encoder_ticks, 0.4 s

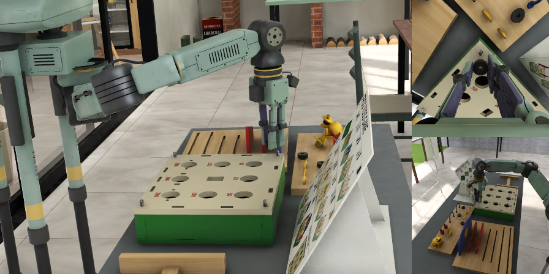R joints 63 105 -78 99 -73 99 -6, 711 -98 127, 0 0 -100, 70 -71 0, 25. Torso joints 564. Base. Camera 876 -1640 611, -20 94 -29, 98 18 -7
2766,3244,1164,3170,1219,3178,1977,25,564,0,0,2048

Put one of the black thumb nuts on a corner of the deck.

2766,3244,1157,3171,1218,3172,1971,1,565,0,0,2048
